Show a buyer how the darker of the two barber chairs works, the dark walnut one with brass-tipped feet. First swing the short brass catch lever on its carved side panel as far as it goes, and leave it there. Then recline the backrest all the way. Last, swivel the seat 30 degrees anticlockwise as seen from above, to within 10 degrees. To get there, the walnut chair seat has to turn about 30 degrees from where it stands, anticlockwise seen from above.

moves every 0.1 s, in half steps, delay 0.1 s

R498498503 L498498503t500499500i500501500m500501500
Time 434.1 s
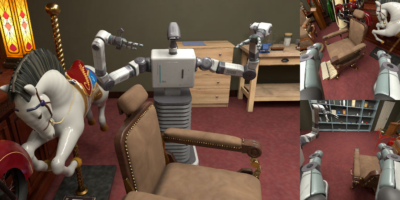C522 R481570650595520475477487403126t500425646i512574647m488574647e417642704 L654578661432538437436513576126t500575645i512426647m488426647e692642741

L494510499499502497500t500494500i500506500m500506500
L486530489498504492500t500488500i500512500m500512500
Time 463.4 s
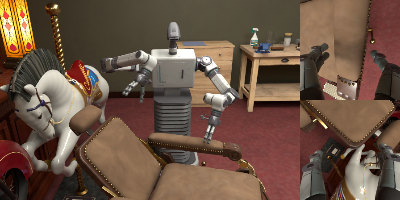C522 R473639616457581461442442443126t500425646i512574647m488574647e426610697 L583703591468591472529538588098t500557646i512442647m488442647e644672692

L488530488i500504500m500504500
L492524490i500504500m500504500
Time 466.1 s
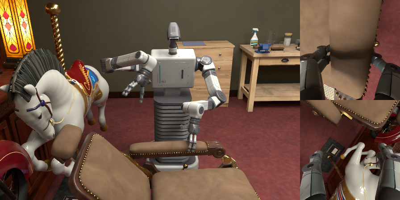C522 R473640616457581461442442443126t500425646i512574647m488574647e426610697 L553711582480591463496537593076t500550645i512456647m488459646e618673684

L461496488497486501500t500472497i500522497m500522497
R505496503 L467496489496488500500
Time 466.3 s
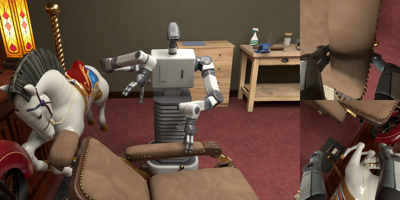C522 R473640616457581461442442443126t500425646i512574647m488574647e425610697 L549711580482591462489536593075t500549645i512456647m488458646e612672683

L471496489497492498500
L475496492497494498500
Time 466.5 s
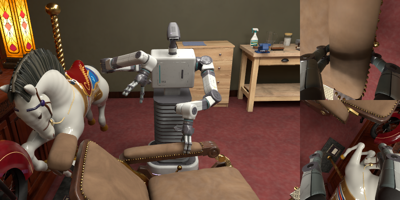C522 R473640616457581461442442443126t500425646i512574647m488574647e426610697 L546711579484591461486537592076t500550645i512456647m488458646e608671682

L479496492497494501500
L480496495
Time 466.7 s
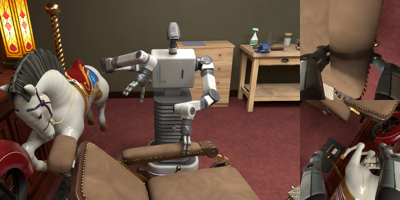C522 R473639616457581461442442443126t500425646i512574647m488574647e426610697 L545711578486591461483537592075t500550645i512456646m488458646e605669681

L484496495
R499498502
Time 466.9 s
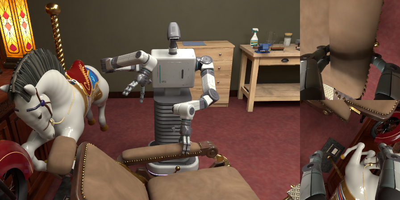C522 R473639616457581461442442443126t500425646i512574647m488574647e426610697 L544711577486591461482536591075t500550645i512456646m488459646e604669681

hold
hold
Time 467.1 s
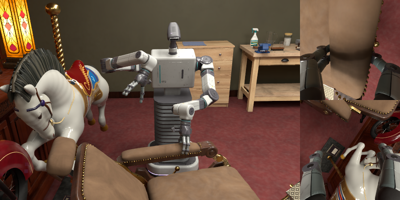C522 R473640616457581461442442443126t500425646i512574647m488574647e426610697 L543711577486591461482536591075t500550645i512456646m488459646e603668681

L493494503t500478498i500516498m500516498
Lt500493500i500505500m500506500
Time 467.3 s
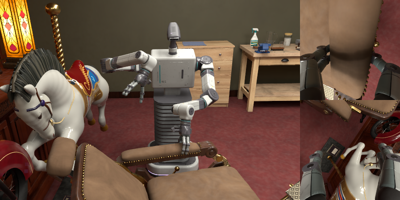C522 R473640616457581461442442443126t500425646i512574647m488574647e426610697 L543711577486591461482536591075t500550645i512456646m488459646e603668681

L493492503t500501500i500499500m500499500
L494488506t500501500i500499500m500499500
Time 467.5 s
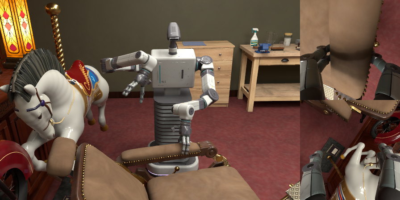C522 R473640616457581461442442443126t500425646i512574647m488574647e426610697 L543710577486591461482537591077t500551645i512456646m488458647e603668681

L497476512t500501500i500498500m500498500
L503462518t500502500i500498500m500498500
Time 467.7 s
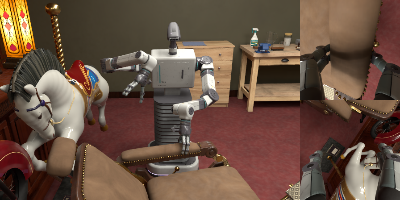C522 R473640616457581461442442443126t500425646i512574647m488574647e426610697 L543710577486591461482537591080t500552645i512454647m488457647e603669681

L508444529t500505500i500496500m500495500
R501494505 L517432541t500509500i500490500m500488499
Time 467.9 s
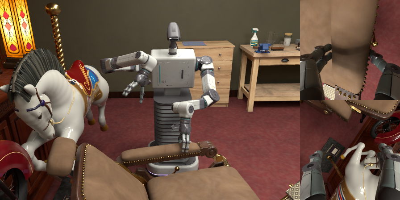C522 R473640616457581461442442443126t500425646i512574647m488574647e426610697 L543708578486591461482537591084t500553645i512451647m488452647e604669681

L528428550t500514500i500486500m500483499
L537428555t500516500i500484500m500482500e548506506
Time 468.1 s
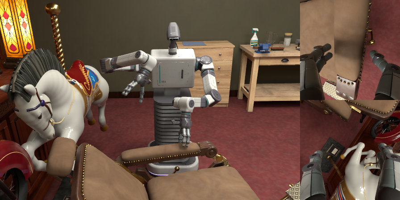C522 R473639616457581461442442443126t500425646i512574647m488574647e426609697 L545699583486590459482538591096t500559645i512446647m488446647e608670681

R503500499 L544428562t500515500i500485500m500483500e554508507
L546434563t500507500i500491500
